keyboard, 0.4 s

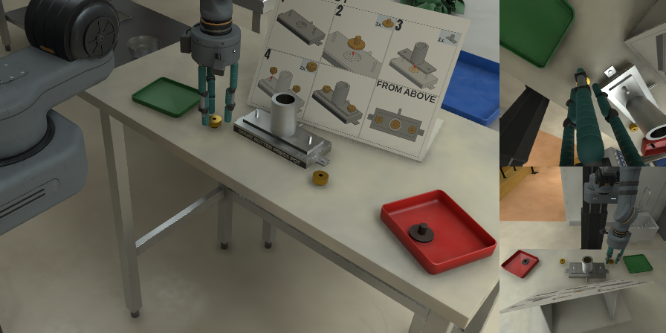R -47 689 1084, 0 100 -1, 66 1 75, 42. Base. Camera 722, 3 61 79, 100 -4 0

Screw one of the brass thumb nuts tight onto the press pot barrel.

> f12
